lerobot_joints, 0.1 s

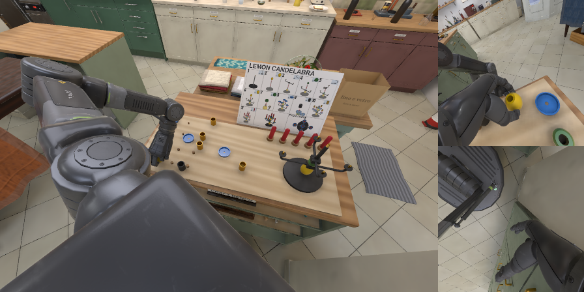R joints -32 12 0 115 0 -106 0, 38 -295 735, -86 -17 -48, 50 -10 -86, 96, tips 15 -12 123, 24 105 124, 6 106 125, -10 40 66, -21 39 60. L joints 68 91 -105 105 97 -90 -133, 132 501 885, -13 22 -97, 87 50 0, 34, tips 15 -22 124, 24 -71 125, 6 -71 125, -10 -40 60, -21 -39 55. Torso joints 381. Base. Head 44 53. Camera 42 54 1464, 43 41 -80, 69 -72 0
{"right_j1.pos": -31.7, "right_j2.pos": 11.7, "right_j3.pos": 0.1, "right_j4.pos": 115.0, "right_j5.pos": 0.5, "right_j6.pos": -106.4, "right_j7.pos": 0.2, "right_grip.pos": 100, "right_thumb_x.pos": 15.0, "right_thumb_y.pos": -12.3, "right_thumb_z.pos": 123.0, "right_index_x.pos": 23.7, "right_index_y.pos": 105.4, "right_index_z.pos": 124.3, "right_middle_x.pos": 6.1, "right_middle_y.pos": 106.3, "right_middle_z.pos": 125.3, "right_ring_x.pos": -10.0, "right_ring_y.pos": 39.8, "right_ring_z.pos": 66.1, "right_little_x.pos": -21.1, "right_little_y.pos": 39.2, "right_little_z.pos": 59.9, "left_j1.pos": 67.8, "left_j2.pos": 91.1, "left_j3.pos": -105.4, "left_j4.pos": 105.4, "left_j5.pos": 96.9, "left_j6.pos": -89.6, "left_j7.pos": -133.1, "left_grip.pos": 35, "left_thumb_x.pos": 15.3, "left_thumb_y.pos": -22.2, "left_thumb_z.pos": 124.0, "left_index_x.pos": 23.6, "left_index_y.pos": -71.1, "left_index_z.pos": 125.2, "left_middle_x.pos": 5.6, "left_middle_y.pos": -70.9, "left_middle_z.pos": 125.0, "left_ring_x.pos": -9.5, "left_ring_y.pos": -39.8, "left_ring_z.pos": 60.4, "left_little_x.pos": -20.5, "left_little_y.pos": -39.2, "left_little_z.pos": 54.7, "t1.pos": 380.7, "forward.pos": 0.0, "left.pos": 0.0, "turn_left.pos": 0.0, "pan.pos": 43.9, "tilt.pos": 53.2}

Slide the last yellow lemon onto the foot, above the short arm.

{"right_j1.pos": -31.7, "right_j2.pos": 11.7, "right_j3.pos": 0.2, "right_j4.pos": 115.0, "right_j5.pos": 0.5, "right_j6.pos": -106.4, "right_j7.pos": 0.1, "right_grip.pos": 100, "right_thumb_x.pos": 14.9, "right_thumb_y.pos": -12.0, "right_thumb_z.pos": 123.1, "right_index_x.pos": 23.1, "right_index_y.pos": 105.6, "right_index_z.pos": 124.3, "right_middle_x.pos": 5.9, "right_middle_y.pos": 106.3, "right_middle_z.pos": 125.3, "right_ring_x.pos": -10.0, "right_ring_y.pos": 39.8, "right_ring_z.pos": 65.9, "right_little_x.pos": -21.6, "right_little_y.pos": 39.3, "right_little_z.pos": 60.5, "left_j1.pos": 70.6, "left_j2.pos": 90.4, "left_j3.pos": -101.5, "left_j4.pos": 108.2, "left_j5.pos": 100.6, "left_j6.pos": -94.7, "left_j7.pos": -126.3, "left_grip.pos": 20, "left_thumb_x.pos": 16.6, "left_thumb_y.pos": -40.7, "left_thumb_z.pos": 119.5, "left_index_x.pos": 22.5, "left_index_y.pos": -61.5, "left_index_z.pos": 123.1, "left_middle_x.pos": 5.5, "left_middle_y.pos": -62.8, "left_middle_z.pos": 122.7, "left_ring_x.pos": -9.5, "left_ring_y.pos": -40.4, "left_ring_z.pos": 57.7, "left_little_x.pos": -20.6, "left_little_y.pos": -39.2, "left_little_z.pos": 53.4, "t1.pos": 380.8, "forward.pos": 0.0, "left.pos": 0.0, "turn_left.pos": 0.0, "pan.pos": 43.9, "tilt.pos": 53.1}
